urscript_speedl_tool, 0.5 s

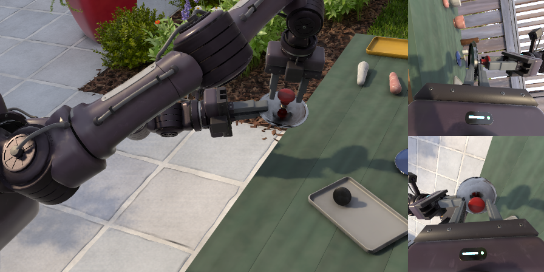R 83 677 1085, -20 95 24, 97 22 -9, 46. L 32 713 1096, 100 -2 -3, -3 -97 -23, 8. Camera 1662, -8 57 82, 99 13 0

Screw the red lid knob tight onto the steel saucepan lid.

speedl(in_tool([0.000, 0.000, 0.002, 0.01, -0.02, -1.99]), a=5) # right
rq_move(176) # right
speedl(in_tool([0.000, 0.000, 0.000, 0.00, 0.00, 0.00]), a=5) # left
rq_move(255) # left
